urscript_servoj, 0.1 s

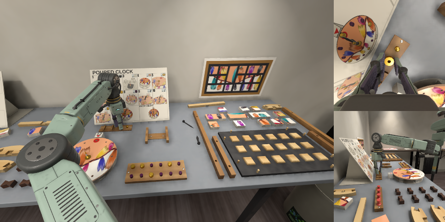R joints -54 98 84 65 -94 -99 46, 816 238 895, 0 0 -100, -84 -54 0, 22. Torso joints 613. Base. Camera 245 -2 1362, 83 -2 -55, -2 -100 0
servoj([-0.9507, 1.7038, 1.4623, 1.1277, -1.6415, -1.7308, 0.8070])
rq_move(208)
set_torso([0.613])
set_base([0.000, 0.000, 0.0000])

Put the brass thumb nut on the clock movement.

servoj([-0.9335, 1.7587, 1.4446, 1.0828, -1.6758, -1.7734, 0.8254])
rq_move(255)
set_torso([0.614])
set_base([0.000, 0.000, -0.0001])
